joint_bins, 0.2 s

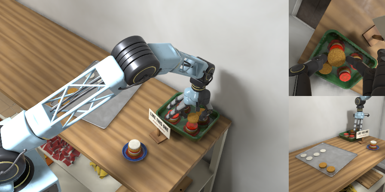R joints 19 58 22 76 -24 50 -124, 860 -84 967, -1 1 -100, -67 74 1, 51, tips 0 -39 175, 30 114 166, 0 35 178, -30 114 165. Torso joints 641. Base. Camera -40 -786 2195, 46 54 -70, 76 -64 1

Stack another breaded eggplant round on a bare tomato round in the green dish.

128 130 127 128 127 126 129 60 128 128 128 128 128 128 128 128 128 128 128 128 128 128 128 128
